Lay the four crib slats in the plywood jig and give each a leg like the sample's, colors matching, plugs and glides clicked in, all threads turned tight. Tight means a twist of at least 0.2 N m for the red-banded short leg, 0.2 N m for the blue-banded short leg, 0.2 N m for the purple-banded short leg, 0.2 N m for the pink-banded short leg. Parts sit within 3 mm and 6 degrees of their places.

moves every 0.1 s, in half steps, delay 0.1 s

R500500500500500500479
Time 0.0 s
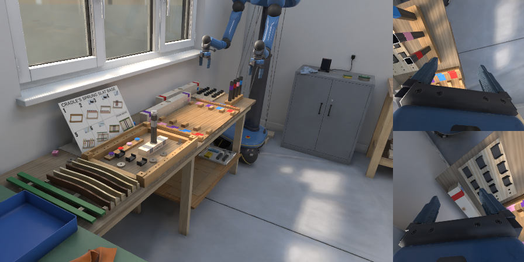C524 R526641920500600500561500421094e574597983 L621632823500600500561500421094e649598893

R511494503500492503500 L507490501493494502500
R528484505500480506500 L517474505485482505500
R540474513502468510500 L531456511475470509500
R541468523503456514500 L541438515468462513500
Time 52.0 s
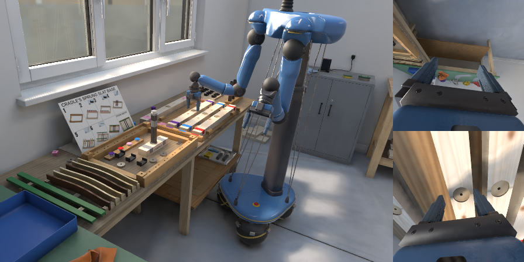C524 R504680753501600499588499453070e582642757 L575635570469581451584500446094e625643646

R403482542
R392488545
R390492548
R394496547502498502500
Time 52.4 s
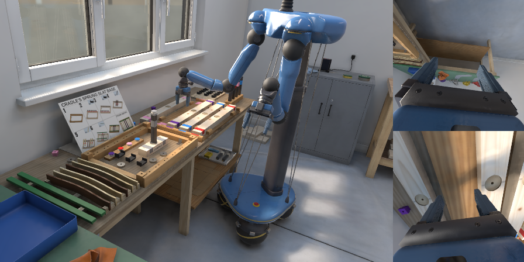C524 R483677761501600499588498453073e563636759 L575635570469581451584500446094e625643646

R401498542
R418504533501500504500
R439512526
R466522515
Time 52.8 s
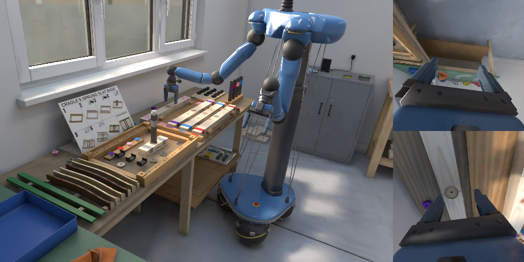C524 R463677770501600500589499454073e544625763 L575635570469581451584500446094e625643646

R487526506
R496518501
hold
hold
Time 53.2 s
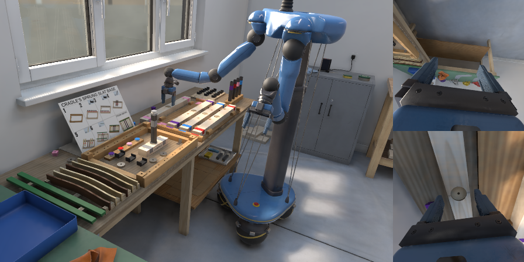C524 R460682771500600500589500454073e540621764 L575635570469581451584500446094e625643646

hold
hold
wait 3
R502512500
R502526500
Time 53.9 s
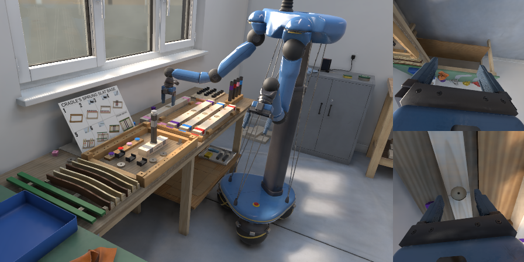C524 R460682771500600500589500454073e540621764 L575635570469581451584500446094e625643646

R500532500
R498532500
R500528500
R502524500
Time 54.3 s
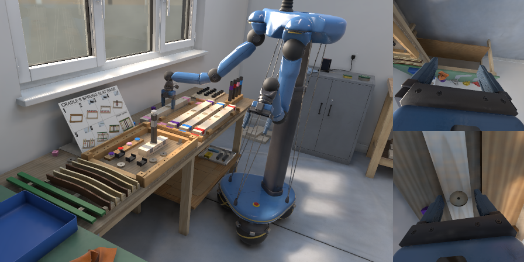C524 R460689771500600500589500454073e539621764 L575635570469581451584500446094e625643646

R502514500
hold
hold
R500498500500500500460
R500498500500500500460
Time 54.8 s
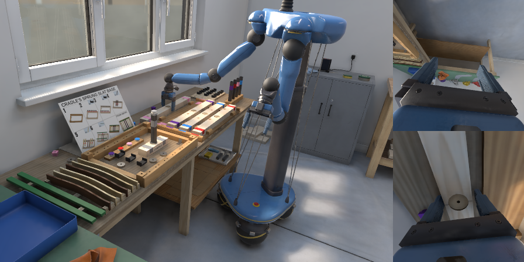C524 R460692771500600500589500454073e539621764 L575635570469581451584500446094e625643646

R500500500500500500460
R502500500500500500460
R502500500500500500460
R500500500500500500490
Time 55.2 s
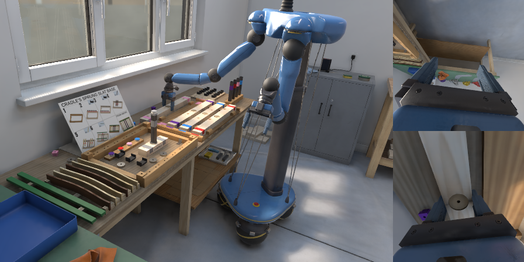C524 R460691771500600500589500454058e539621764 L575635570469581451584500446094e625643646

R500500500500500500490
R500500500500500500490
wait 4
R500488500
R502474500
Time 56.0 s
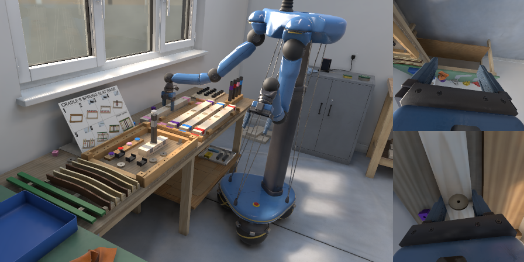C524 R460691771500600500589500454058e539620764 L575635570469581451584500446094e625643646

R512450496
R527434490500502500500
R544436485
R562452480
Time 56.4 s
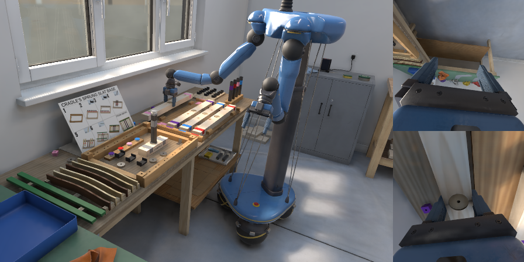C524 R464681770500600500588500453058e543624763 L575635570469581451584500446094e625643646

R577470474
R584482470
R577492474
R559500478
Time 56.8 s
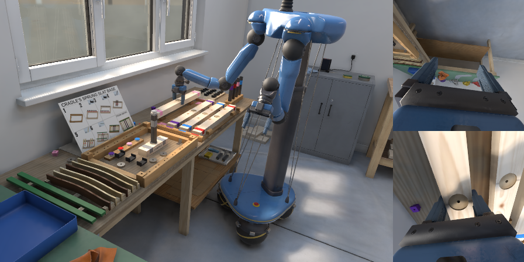C524 R481676764500600500588500453058e557633761 L575635570469581451584500446094e625643646

R534510486
R514518496
R504514499500502500500
hold
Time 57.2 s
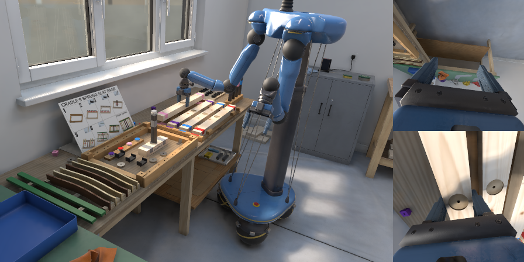C524 R487679762500600500588500453058e565637759 L575635570469581451584500446094e625643646

hold
hold
hold
hold
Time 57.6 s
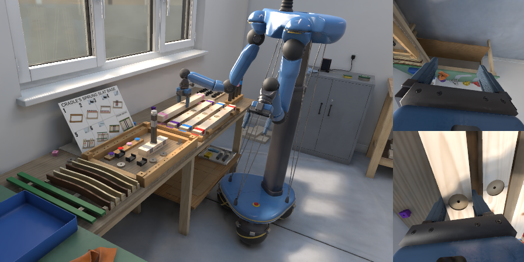C524 R487680762500600500588500452058e566637759 L575635570469581451584500446094e625643646

hold
R500508500
R500520500500498500500
R500524500
R500520500
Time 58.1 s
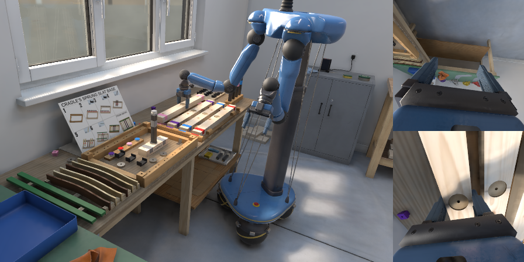C524 R487682762500600500588500453058e566637759 L575635570469581451584500446094e625643646

R502516500
R500514498
R500510500
R500506500
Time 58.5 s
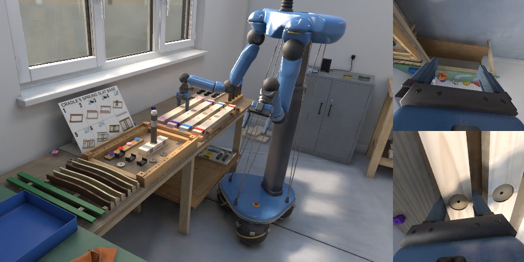C524 R487687762500600500588500453058e567637759 L575635570469581451584500446094e625643646

R502502500
hold
hold
R502504500502500500510
hold
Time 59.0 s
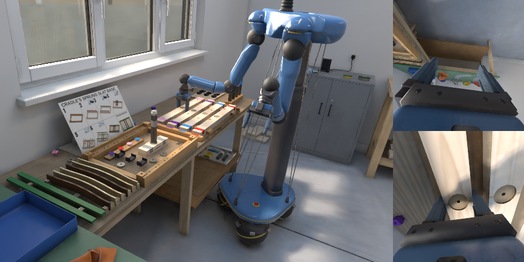C524 R487688762500600499588500453058e567638759 L575635570469581451584500446094e625643646

hold
hold
hold
hold
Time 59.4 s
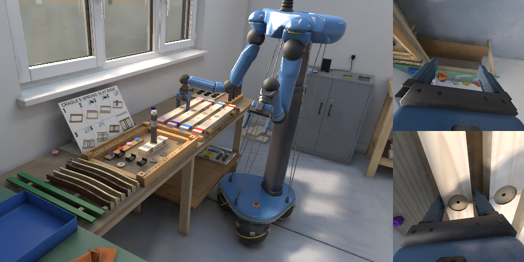C524 R487689762500600500588500453068e567638759 L575635570469581451584500446094e625643646

hold
R500488502
R500478502
R500470500
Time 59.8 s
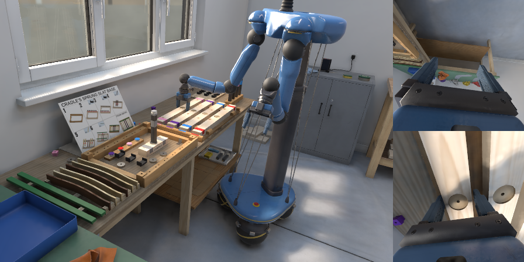C524 R487687762500600500588500453068e567638759 L575635570469581451584500446094e625643646

R496466499500500500490
R480456491502502502500
R463446482505502505500
R443432473509504507500
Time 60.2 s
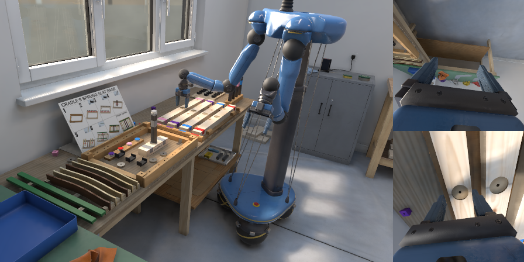C524 R484679761498600501588502452058e564637759 L575635570469581451584500446094e625643646

R428420467511506508500
R419414464511506508500
R417416464511506508500
R420422470511504506500
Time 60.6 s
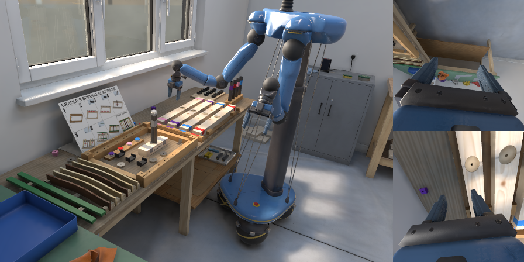C524 R470664754493599509586510449058e550629755 L575635570469581451584500446094e625643646

R428434477509504503500
R447450484506504501500
R466468491
R483484495502502500500
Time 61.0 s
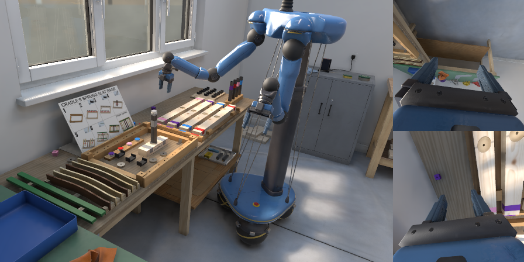C524 R454648749491598516583516447058e535617750 L575635570469581451584500446094e625643646

hold
hold
hold
hold
hold
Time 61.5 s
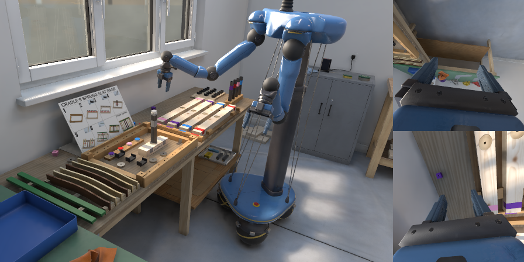C524 R453647748492598517583516447058e533614749 L575635570469581451584500446094e625643646

R502502502
hold
hold
R500500500
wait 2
B501501500
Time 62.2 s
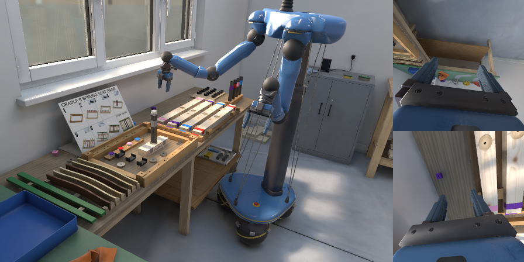C524 R453648748492598517583516447058e533614749 L575635570469581451584500446094e625643646

B502502500
B504504500
B506506500
B509509500
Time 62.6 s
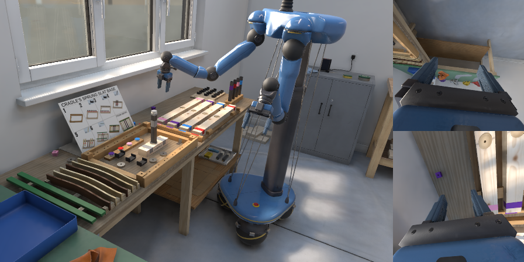C524 R452647747491598517583516447058e533614748 L574634568469581451584500446094e624643645

B511511500
B513513500
B515515500
B517517500
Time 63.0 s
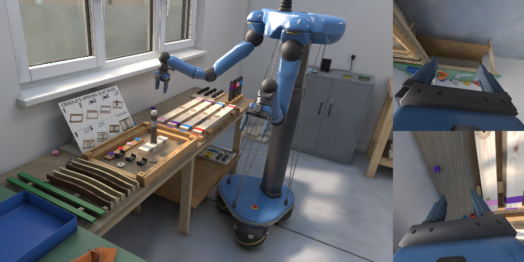C524 R449647740491598517583516447058e529614742 L571635562469581451584500446094e621643639

B519519500
B520520500
B522522500
B524524500
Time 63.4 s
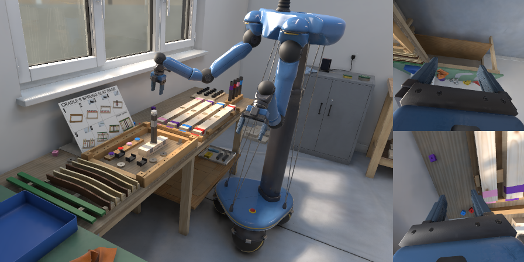C524 R444647731491598517583516447058e524614732 L566635553469581451584500446094e615643629

B526526500
B528528500
B529529500
B530531500
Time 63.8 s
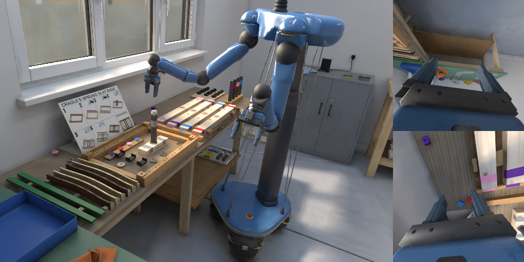C524 R436647717491598517583516447058e516614717 L558635538469581451584500446094e608643615

B532532500
B533533500
B534533500
B535535500
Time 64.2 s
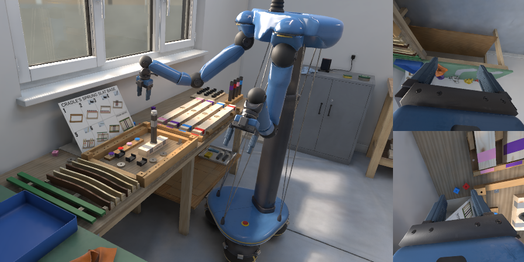C524 R425647697491598517583516447058e507614700 L548635518469581451584500446094e598643597

B536536500
B536537500
B537537500
B538537500
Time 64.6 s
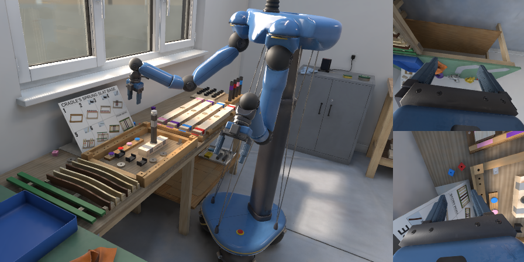C524 R416648679492598517583516447058e496614680 L538635501469581451584500446094e588643577

B538538500
B538539500
B538539500
B539538500
